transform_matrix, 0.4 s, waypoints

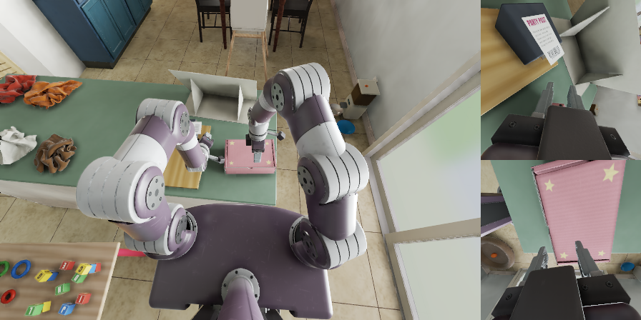R 414 -46 137, -10 -4 -99, 99 7 -10, 55. L 482 185 140, 83 6 -55, 47 -60 64, 30. Base. Head 3 62. Camera 6 4 842, 47 2 -88, 5 -100 0
right matrix: -0.078 0.992 -0.098 0.414 0.996 0.074 -0.039 -0.046 -0.032 -0.101 -0.994 0.137; gripper: 0.055
left matrix: 0.295 0.470 0.832 0.482 0.796 -0.603 0.059 0.185 0.529 0.645 -0.552 0.140; gripper: 0.030
base: 0.000 0.000 0.000
head: 0.051 1.081

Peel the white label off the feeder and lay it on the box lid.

right matrix: -0.077 0.985 -0.152 0.419 0.996 0.069 -0.054 -0.045 -0.043 -0.156 -0.987 0.142; gripper: 0.050
left matrix: 0.003 0.400 0.917 0.504 0.962 -0.250 0.106 0.199 0.272 0.882 -0.385 0.127
